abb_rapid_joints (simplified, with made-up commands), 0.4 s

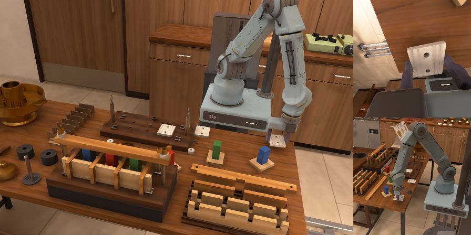R joints -32 32 10 127 -21 25 42, 367 256 44, 0 0 -100, 10 -100 0, 57. Torso joints 539. Base. Camera 1417 53 704, -84 -18 -51, -24 97 5
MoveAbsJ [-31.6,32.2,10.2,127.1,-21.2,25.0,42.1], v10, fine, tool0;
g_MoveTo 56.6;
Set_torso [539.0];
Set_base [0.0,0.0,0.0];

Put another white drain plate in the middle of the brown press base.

MoveAbsJ [-16.2,17.7,16.7,129.6,-19.1,38.8,25.1], v300, fine, tool0;
g_MoveTo 45.8;
